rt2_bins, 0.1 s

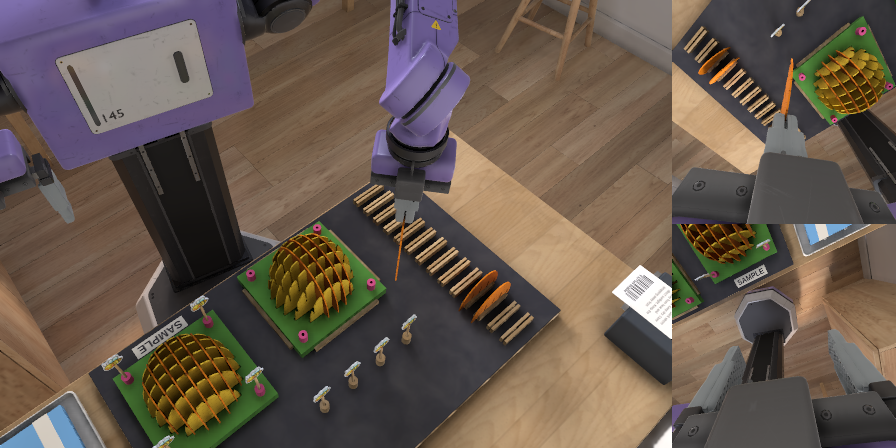R 340 -199 302, 0 0 -100, 0 -100 0, 94. L 493 249 243, 0 0 -100, -59 -81 0, 1. Base. Camera 847 -24 847, -51 24 -82, 44 90 -1

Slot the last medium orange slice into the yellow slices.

0 128 128 128 128 128 128 0 125 117 129 128 128 142 255 128 128 128
